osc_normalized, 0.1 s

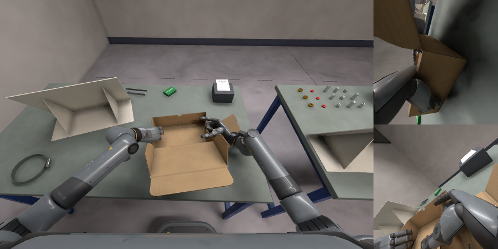R 558 -80 78, 2 100 -10, 100 -2 -5, 60, tips 18 -6 123, 28 97 126, 6 44 75, -13 40 66. L 542 157 29, 60 3 -80, -12 99 -5, 4, tips 13 -31 124, 24 -50 120, 6 -52 120, -14 -59 121. Base. Head 0 52. Camera 118 -1 660, 62 0 -79, 0 -100 0

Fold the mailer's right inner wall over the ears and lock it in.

[0.000, 0.000, 0.000, 0.000, 0.000, 0.000, -0.22, 0.000, 0.000, 0.000, 0.000, 0.000, 0.000, 0.000, 0.000, 0.000, 0.000, 0.000, 0.000, 0.000, 0.008, -0.002, 0.031, 0.005, 0.035, 1.00, 0.000, 0.000, 0.000, 0.000, 0.000, 0.000, 0.000, 0.000, 0.000, 0.000, 0.000, 0.000, 0.000, 0.000, 0.000, 0.000, 0.000]
